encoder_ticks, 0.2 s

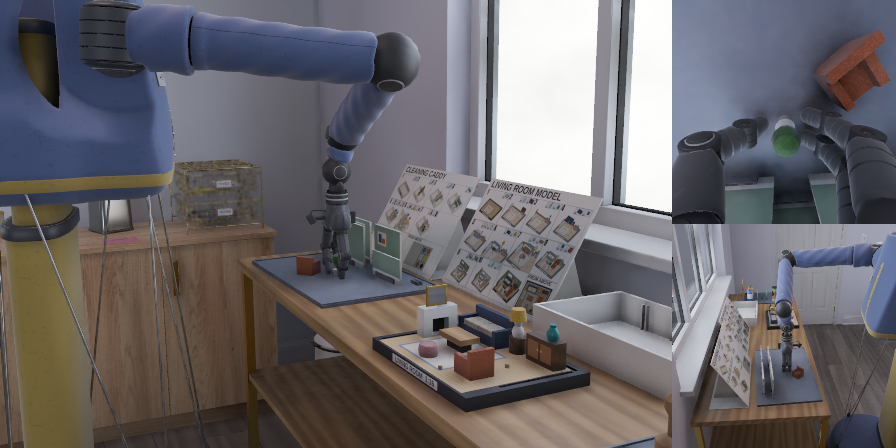R joints 86 12 -115 107 -65 -11 87, 590 83 31, 0 3 -100, -11 99 3, 38, tips 0 -31 176, 15 30 178, -15 29 179. Torso joints 813. Base. Camera 196 -1858 508, 19 96 -18, 98 -20 -2
3025,2180,745,3263,1306,1920,3042,38,0,-31,176,15,30,178,-15,29,179,813,0,0,2048

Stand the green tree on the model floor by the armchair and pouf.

3024,2181,745,3263,1308,1919,3041,37,0,-29,176,15,28,178,-15,26,178,813,0,0,2048
